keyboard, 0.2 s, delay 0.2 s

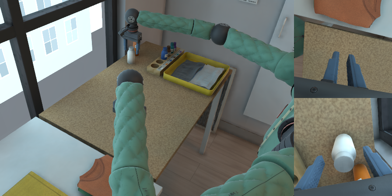R -45 793 1474, 0 100 0, -85 0 52, 74. L -23 709 713, 0 100 0, -85 0 52, 16. Base. Camera 1661, 4 62 79, 100 -6 0

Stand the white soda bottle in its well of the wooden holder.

R> f8
